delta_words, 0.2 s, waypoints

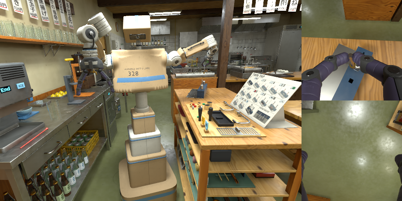R -254 156 672, 0 100 0, 97 0 24, 126, tips 0 -74 146, 0 74 147. L 570 157 1667, -6 72 70, 100 1 7, 2, tips 0 8 145, 0 -10 146. Base. Camera 1296, -1 30 95, 100 4 0

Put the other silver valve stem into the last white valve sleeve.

R right 1 tipaway 0 L right 11 down 38 away 19 tipaway 1 cw 2 close 2t500489495i500517492 B500500500
